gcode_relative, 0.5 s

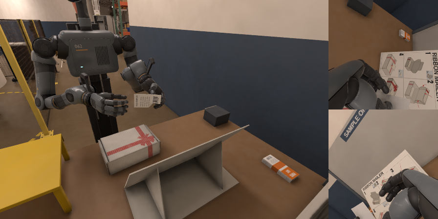R 565 24 278, 25 96 -10, 97 -25 0, 47, tips 17 15 124, 26 79 125, 6 79 124, -15 79 121. L 598 168 257, 89 -42 -18, -17 -67 73, 14, tips 17 -31 123, 25 -62 124, 6 -62 125, -14 -63 121. Base. Camera 1132 -127 563, -74 46 -50, 52 86 2

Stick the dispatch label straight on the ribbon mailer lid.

T1 G91 G1 X1.4 Y3.2 Z-1.2 A1.2 B2.0 C-0.1 S37.7
T1 M100 (thumb) -0.1 5.7 -0.1
T1 M100 (index) 0.1 -5.3 -0.1
T1 M100 (middle) 0.0 -5.3 -0.1
T1 M100 (ring) 0.4 -5.4 0.0
T2 G91 G1 X0.0 Y0.0 Z0.0 A0.0 B0.0 C0.0 S9.2
T2 M100 (thumb) -0.1 -4.3 -1.0
T2 M100 (index) 0.1 1.7 0.0
T2 M100 (middle) 0.0 1.2 -0.3
